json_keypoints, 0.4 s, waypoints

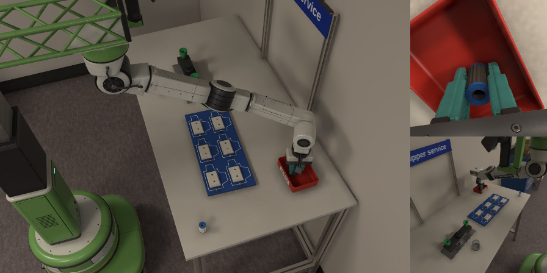R 925 -240 23, 0 0 -100, -95 30 0, 26. Base. Camera 395 -985 1348, 14 60 -79, 96 -27 -4
{"arm": {"points": [924.4, -239.7, 143.3, 946.4, -246.6, 23.3, 902.7, -232.8, 23.2]}, "base": [0.0, 0.0, 0.000]}

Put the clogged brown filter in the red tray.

{"arm": {"points": [924.5, -239.9, 142.7, 959.0, -250.7, 22.8, 890.6, -229.0, 22.6]}}
